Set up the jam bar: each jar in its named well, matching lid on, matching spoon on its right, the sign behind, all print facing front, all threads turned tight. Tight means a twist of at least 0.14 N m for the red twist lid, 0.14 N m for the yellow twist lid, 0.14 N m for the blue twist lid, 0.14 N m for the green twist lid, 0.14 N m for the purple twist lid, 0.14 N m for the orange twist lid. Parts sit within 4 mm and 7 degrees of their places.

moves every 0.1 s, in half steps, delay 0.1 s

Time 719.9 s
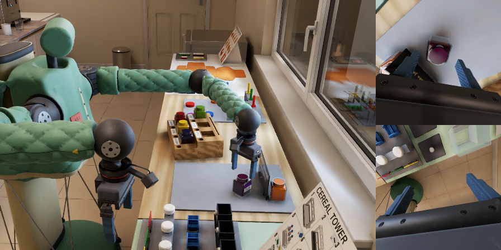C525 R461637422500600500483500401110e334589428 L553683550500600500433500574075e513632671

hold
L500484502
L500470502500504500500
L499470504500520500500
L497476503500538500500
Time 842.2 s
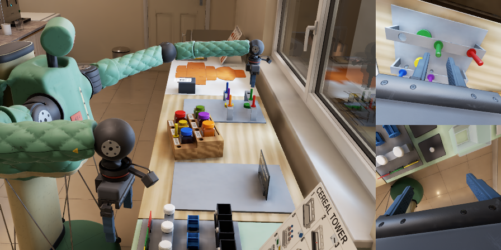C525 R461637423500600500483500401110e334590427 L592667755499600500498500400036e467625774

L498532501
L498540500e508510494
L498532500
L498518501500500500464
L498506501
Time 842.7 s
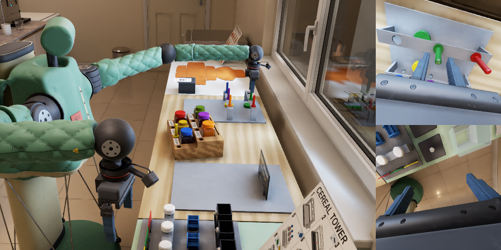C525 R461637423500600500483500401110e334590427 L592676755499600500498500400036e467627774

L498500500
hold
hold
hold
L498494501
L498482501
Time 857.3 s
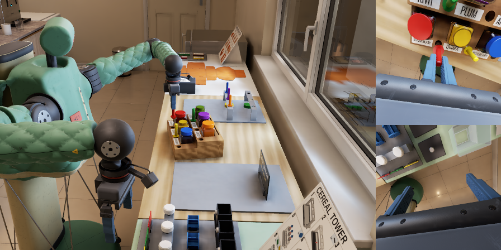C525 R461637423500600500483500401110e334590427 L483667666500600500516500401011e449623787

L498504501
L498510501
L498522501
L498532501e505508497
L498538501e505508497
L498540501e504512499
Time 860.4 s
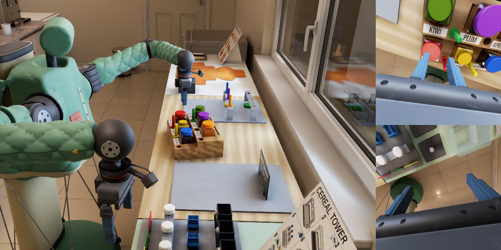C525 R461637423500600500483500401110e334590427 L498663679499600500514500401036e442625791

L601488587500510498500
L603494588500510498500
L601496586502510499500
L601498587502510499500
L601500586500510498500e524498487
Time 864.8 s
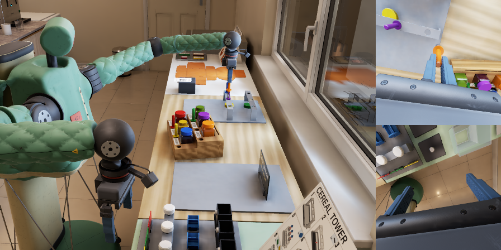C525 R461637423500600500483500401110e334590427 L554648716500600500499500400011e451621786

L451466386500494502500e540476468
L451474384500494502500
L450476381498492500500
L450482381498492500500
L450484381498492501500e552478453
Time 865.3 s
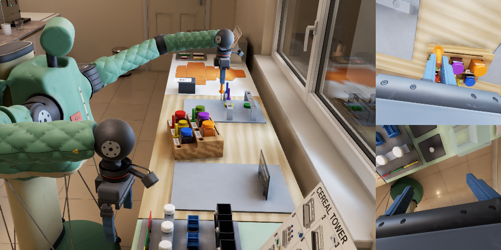C525 R461637423500600500483500401110e334590427 L541640684500600501505500400011e460615778

L450488381500492502500e553472449
L451490384500492500500e554474445
L451494384498492500500e558478436
L450498383498492501500e559480432
L450508383498494500500e561484426
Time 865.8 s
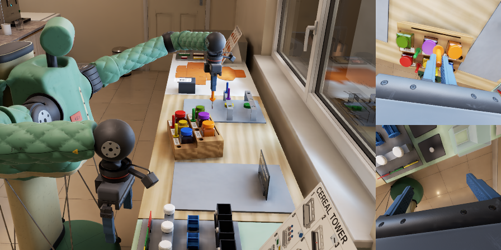C525 R461637422500600500483500401110e334590427 L528638651500600501513501401011e474608765

L451520386498496500500e560486422
L456538397e554496427
L462556411500498502500
L477568449
L489570479498500500500
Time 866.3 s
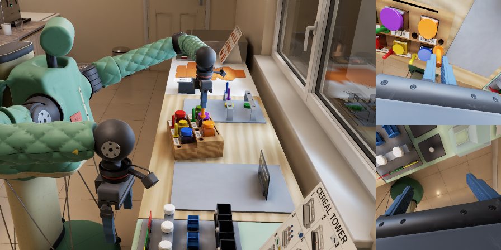C525 R461637422500600500483500401110e334590427 L516648622499600501516501401011e488605746

L495556497
L499530504
L499512504
hold
hold
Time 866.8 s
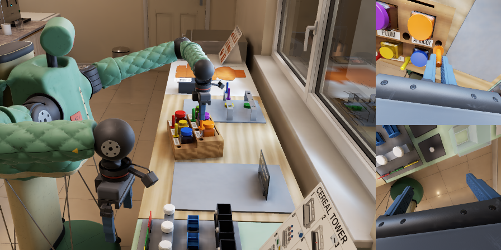C525 R461637423500600500483500401110e334590427 L516659621500600500516500401011e490611745

hold
hold
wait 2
L499496504
hold
hold
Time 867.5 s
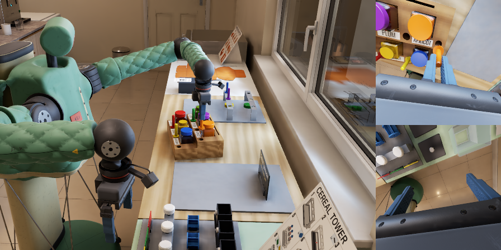C525 R461637422500600500483500401110e334590427 L516659621500600500516500401011e490611745

hold
L498504501
L498510501
L500520502e506506493
L500530502
L497538503
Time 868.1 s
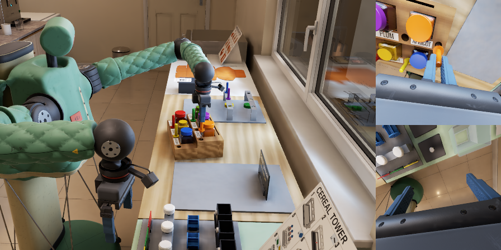C525 R461637422500600500483500401110e334589427 L516663621500600500516500401011e490612745

L497542503
L500536502
L498526501
L498518501
L500510502
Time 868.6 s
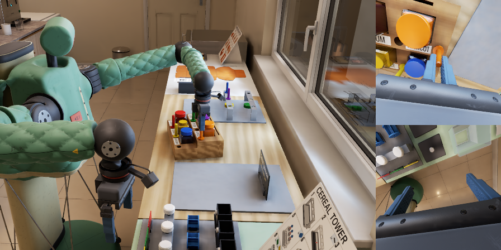C525 R461637423500600500483500401110e334589427 L516673621500600500516500401011e491617745

hold
hold
hold
L500498502
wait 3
L497498503500500500517
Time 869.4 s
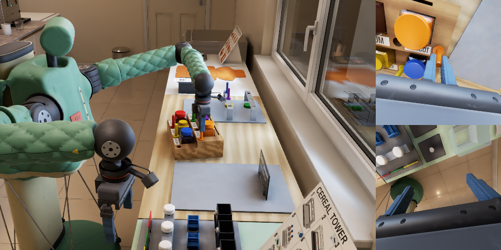C525 R461637422500600500483500401110e334589427 L516673621500600500516500401011e491618745

hold
hold
hold
L500492502
L498480501
L500462510
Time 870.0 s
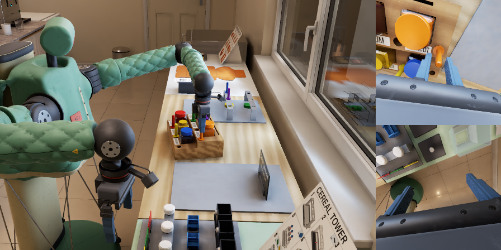C525 R461637423500600500483500401110e334589427 L516673621500600500516500401028e491618745

L507438532
L514430561
L522442591e456488557
L529456614500502500508e445498569
L533472623e440508572
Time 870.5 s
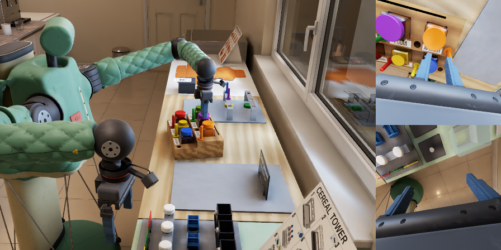C525 R461637423500600500483500401110e334589427 L519659634500600500516500401028e483613755

L534484625500504500500e438516570
L534492627500506500500e437520565
L532498625e439520559
L531500622502504499500e442520552
L532502627502506499500e444518546
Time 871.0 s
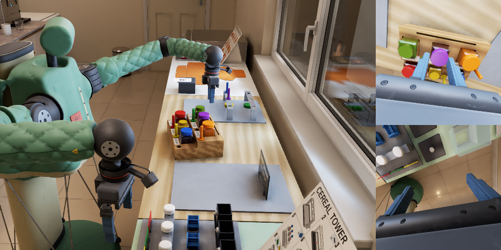C525 R461637423500600500483500401110e334590427 L528655667499600499512499401036e464617775

L534504627500506500500
L534504627500506500500
L532504625
L532502625500504498500e459510525
L534504627500506498500
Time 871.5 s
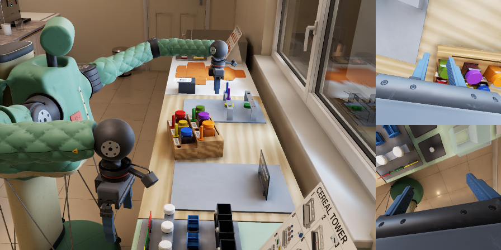C525 R461637423500600500483500401110e334590427 L538657701500600500507500400036e448623788

L532504627502506500500
L532504625502506500500
L534504625500506498500
L532502625500506498500e486502507
L532502625502504500500e491498504
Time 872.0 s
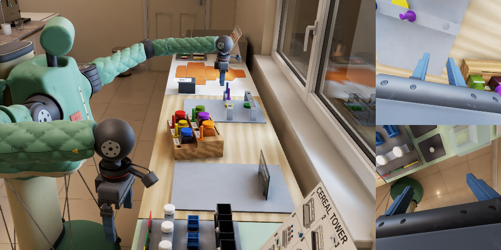C525 R461637423500600500483500401110e334590427 L547658736500600499502499400036e437626794

L532502625502504500500e500500500
L533504621e502502499
L534504619500502498500e509500496
L528510607
L520522581
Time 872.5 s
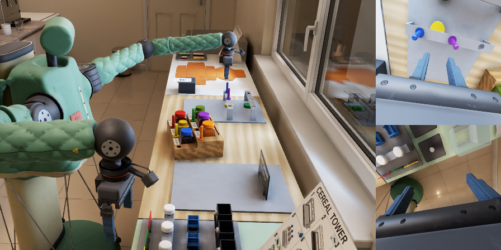C525 R461637423500600500483500401110e334590427 L556660770499600499498499400036e435627795

L515530551
L507528522
L501520504
L499508498
hold
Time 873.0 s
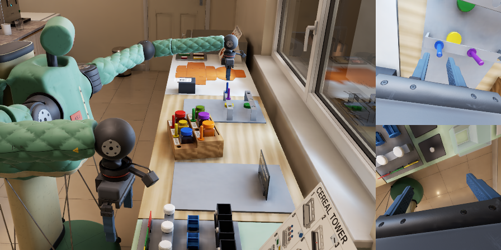C525 R461637423500600500483500401110e334590427 L560667783499600500498500400036e435628795

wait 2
L498496500
hold
L497496497
L497494495
hold
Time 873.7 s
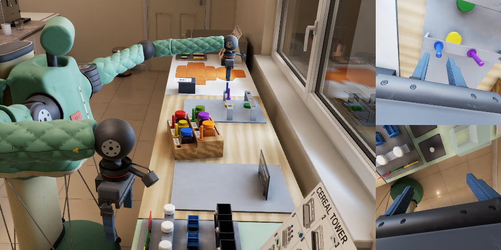C525 R461637423500600500483500401110e334590427 L560668782500600500498500400036e435628795

hold
L498500500
L498508500
L498516500
L498530500
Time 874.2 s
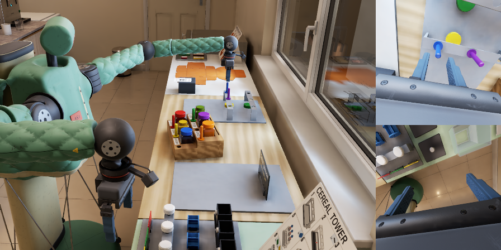C525 R461637423500600500483500401110e334590427 L560669782500600500498500400036e435628795

L498538500
L498532500
L498518500500500498464
L496506499
hold
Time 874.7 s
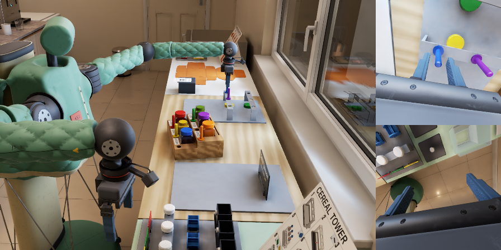C525 R461637423500600500483500401110e334590427 L560677782500600500498500400024e434630795

hold
L498494500
L498482500
L498464500
L499434498e516482492
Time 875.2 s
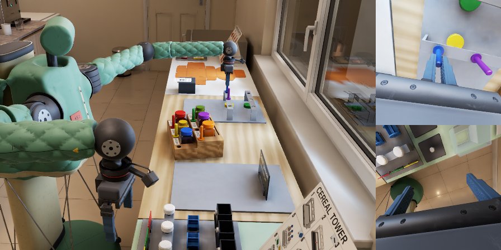C525 R461637423500600500483500401110e334590427 L560675782500600500498500400011e434630795

L497410495e519474490
L489398477
L478402454
L467418424
L458438402
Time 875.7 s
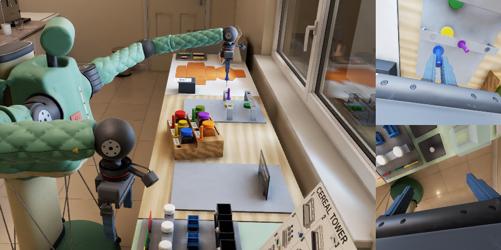C525 R461637423500600500483500401110e334590427 L557652775501600500498500400011e435626795

L452458392500498502500
L449468385500496502500e505490497
L450478383500496502500e505490497
L451484386498496501500e514492493
L448490381498496501500e516492492
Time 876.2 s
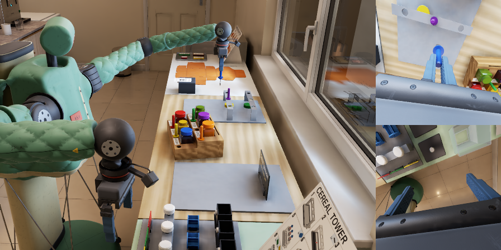C525 R461637423500600500483500401110e334590427 L544642745500600501501501400011e434623795

L448492379498494501500
L450494381498494500500
L448496379498496500500
L450496383498496501500
L448496381498494501500e543480475
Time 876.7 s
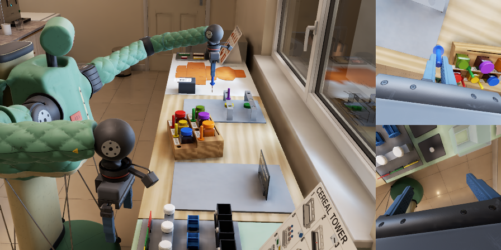C525 R461637423500600500483500401110e334590427 L531641713500600501505501400011e439622793

L450496383
L450496383500496500500
L448498381500494502500
L451496384498494501500e562474455
L451496386498496501500e563468449
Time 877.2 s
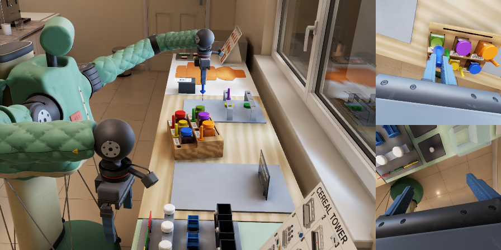C525 R461637422500600500483500401110e334590427 L517640680500600501510501401011e451617785

L448496383498496500500e570470440
L450500383498494500500e571472437
L451502386e572472431
L449508385498496501500e574474421
L449514387e573476417
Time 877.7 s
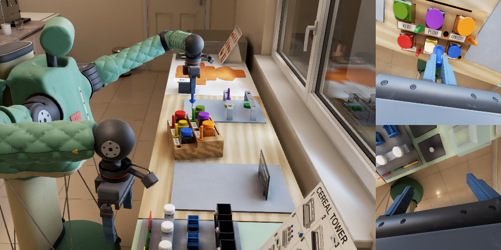C525 R461637422500600500483500401110e334590427 L504640648500600501514501401011e469608769

L451524388498498500500e572480412
L454536392500498500500
L461558413
L469574433
L482576465
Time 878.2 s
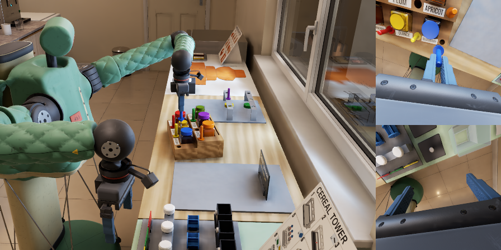C525 R461637422500600500483500401110e334589427 L492652620500600501516501401011e487603747

L492572490e518532484
L498552501
L499528504498500500500
L498512501
hold
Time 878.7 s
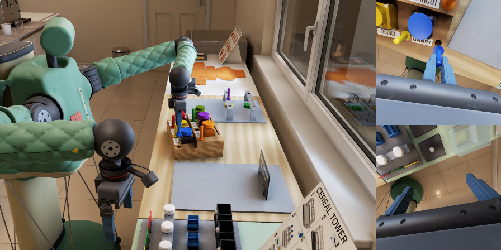C525 R461637423500600500483500401110e334589427 L491667617500600500516500401011e491610743

L500498502
hold
hold
hold
hold
L499498504
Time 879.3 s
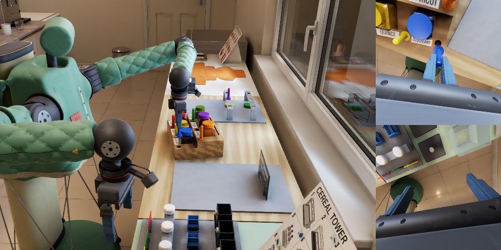C525 R461637423500600500483500401110e334590427 L491667617500600500516500401011e491611743

L499498506
hold
hold
hold
L498502500
L498510500
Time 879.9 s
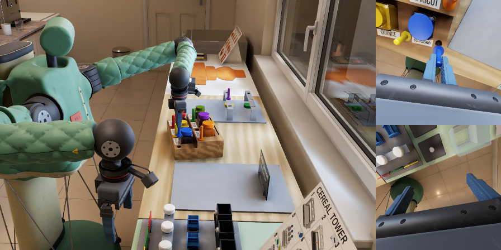C525 R461637423500600500483500401110e334590427 L491667617500600500516500401011e491611743

L498520501
L497530503
L499538504
L500540502
L498534501
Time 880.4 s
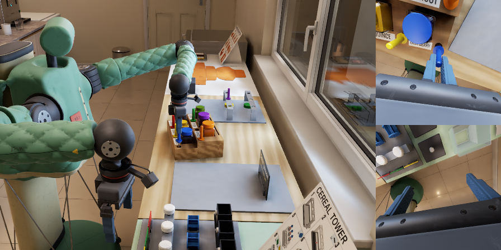C525 R461637423500600500483500401110e334590427 L491675617500600500516500401011e492615743

L498526501
L498518501
L500510502
hold
hold
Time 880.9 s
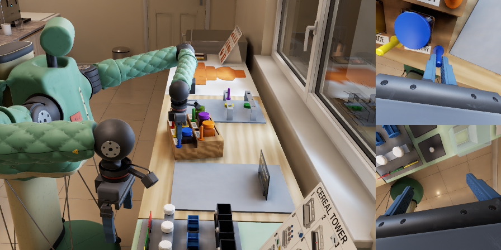C525 R461637422500600500483500401110e334590427 L491681617500600500516500401011e493619743

hold
L498498501500500500517
hold
hold
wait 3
L497490503e501490494
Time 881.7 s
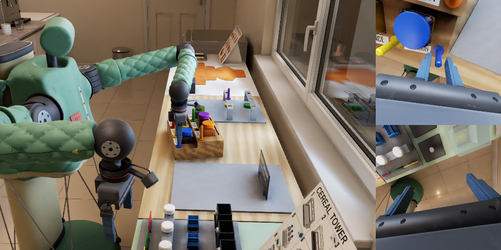C525 R461637422500600500483500401110e334590427 L491681617500600500516500401028e493619743

L499474504
L505454514
L516434537
L529432567
L543444595
